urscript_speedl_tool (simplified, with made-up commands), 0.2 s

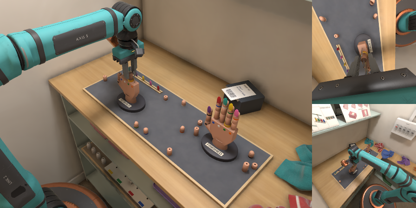R -101 587 851, 0 100 0, -72 0 -69, 26. Camera 1604, 0 66 75, 100 0 0

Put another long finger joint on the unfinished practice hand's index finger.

speedl(in_tool([0.002, -0.001, -0.109, 0.00, 0.00, 0.00]), a=5)
rq_move(195)
